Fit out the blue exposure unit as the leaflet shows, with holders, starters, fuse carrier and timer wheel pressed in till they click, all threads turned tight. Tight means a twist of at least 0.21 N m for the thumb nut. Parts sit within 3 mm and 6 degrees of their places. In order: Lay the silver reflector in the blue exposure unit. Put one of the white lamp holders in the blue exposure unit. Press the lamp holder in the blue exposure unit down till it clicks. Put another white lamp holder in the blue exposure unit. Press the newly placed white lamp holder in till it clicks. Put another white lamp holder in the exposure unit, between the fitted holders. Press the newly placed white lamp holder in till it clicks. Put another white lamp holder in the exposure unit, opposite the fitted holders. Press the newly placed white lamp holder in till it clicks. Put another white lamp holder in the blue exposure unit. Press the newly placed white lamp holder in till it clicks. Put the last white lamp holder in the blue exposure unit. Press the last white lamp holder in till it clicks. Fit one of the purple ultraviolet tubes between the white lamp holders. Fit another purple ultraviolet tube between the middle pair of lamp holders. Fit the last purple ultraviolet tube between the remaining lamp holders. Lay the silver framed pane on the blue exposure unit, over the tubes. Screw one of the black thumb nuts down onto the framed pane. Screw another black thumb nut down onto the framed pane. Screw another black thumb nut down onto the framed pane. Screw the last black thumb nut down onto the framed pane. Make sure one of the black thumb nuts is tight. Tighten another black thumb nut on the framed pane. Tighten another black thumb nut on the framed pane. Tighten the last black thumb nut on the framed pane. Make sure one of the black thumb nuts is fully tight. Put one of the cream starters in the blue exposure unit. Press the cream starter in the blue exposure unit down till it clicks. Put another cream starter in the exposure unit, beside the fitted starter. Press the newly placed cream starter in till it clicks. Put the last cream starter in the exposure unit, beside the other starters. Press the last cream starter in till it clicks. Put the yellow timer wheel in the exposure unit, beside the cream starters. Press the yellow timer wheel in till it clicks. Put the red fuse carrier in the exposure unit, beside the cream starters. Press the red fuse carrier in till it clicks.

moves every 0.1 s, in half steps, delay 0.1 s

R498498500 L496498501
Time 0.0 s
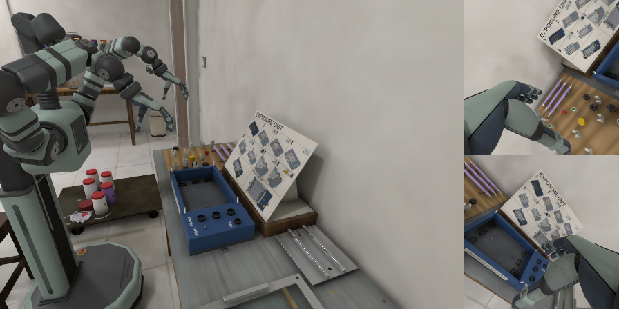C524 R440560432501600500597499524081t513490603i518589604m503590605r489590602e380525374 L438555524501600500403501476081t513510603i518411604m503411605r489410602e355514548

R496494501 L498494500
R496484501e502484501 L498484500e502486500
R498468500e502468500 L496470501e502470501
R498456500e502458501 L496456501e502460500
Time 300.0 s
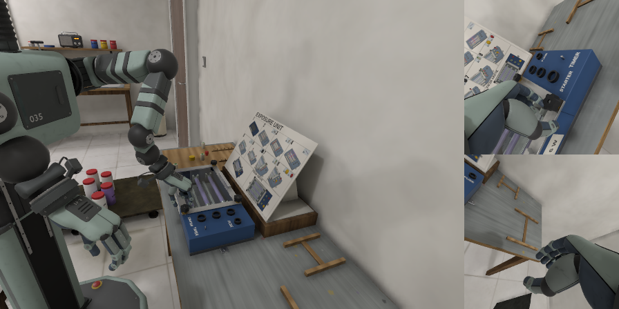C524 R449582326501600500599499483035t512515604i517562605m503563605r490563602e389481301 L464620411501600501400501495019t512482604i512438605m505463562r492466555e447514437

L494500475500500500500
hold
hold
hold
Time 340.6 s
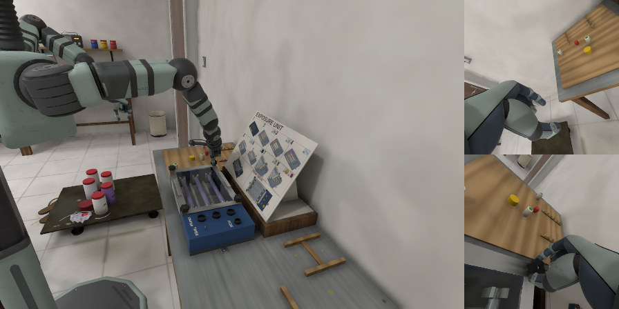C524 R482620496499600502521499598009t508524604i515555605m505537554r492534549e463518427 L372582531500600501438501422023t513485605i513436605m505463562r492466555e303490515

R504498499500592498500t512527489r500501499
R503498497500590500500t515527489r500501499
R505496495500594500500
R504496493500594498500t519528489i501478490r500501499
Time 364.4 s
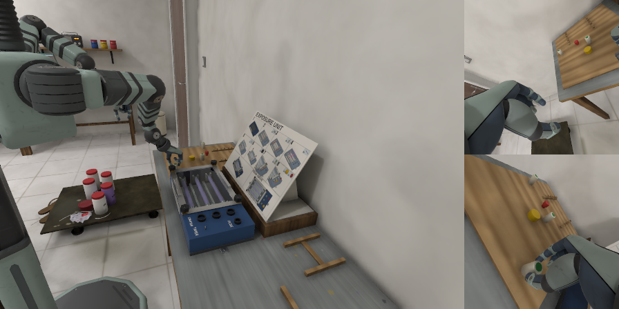C524 R435632508500600501581500558011t513522604i513555606m506537562r492534556e434534452 L372582531500600501438501422023t513485605i513436605m505463562r492466555e303490515

Rt500501500i500497499r500500499
Rt500507498i501492497m500500499r500500498
Rt501512496i502488495m500500497r500500497
R501492498t501515496i502487496
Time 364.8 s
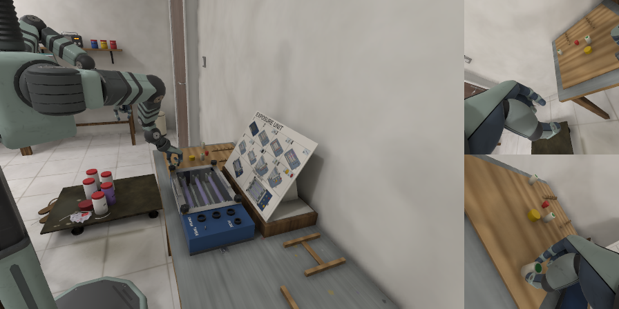C524 R435632508500600501581500558010t513522604i513552605m506537562r492534555e434534452 L372582531500600501438501422023t513485605i513436605m505463562r492466555e303490515

R501482498i502487496m500500497r500500498
R499466496m500500497r500500498e515484494
R499458496r500500498e516472496
R501470498m500500497r500500498e506482499
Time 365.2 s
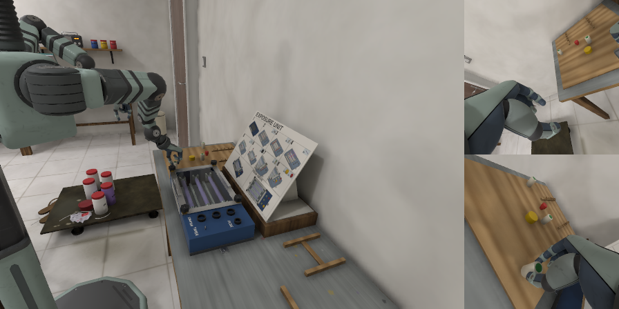C524 R435628508500600501581500558008t512524604i513552605m506537559r492534552e435532452 L372582531500600501438501422023t513485605i513436605m505463562r492466555e303490515

Re500496500
Rt502513496m500500497r500500498
hold
hold
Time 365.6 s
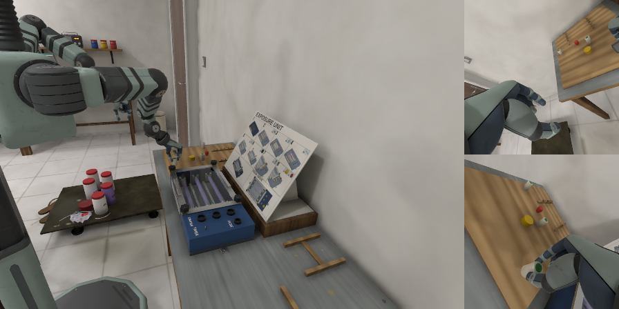C524 R435625508500600501581500558008t512524604i513552605m506537556r492534550e436529451 L372582531500600501438501422023t513485605i513436605m505463562r492466555e303490515

Rm500501498r500501498
R513480485500504502500
R536450467500512502500
R554436449500518500500
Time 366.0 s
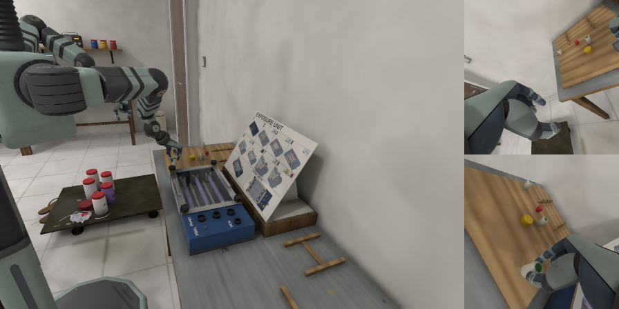C524 R436623507499600501582500557009t513524604i513552605m506538553r492535548e437528451 L372583531500600501438501422023t513485605i513436605m505463562r492466555e303490515

R560446433500520500500r500501499
R560466422500518502500
R561480416500518500500
R560490412500520500500
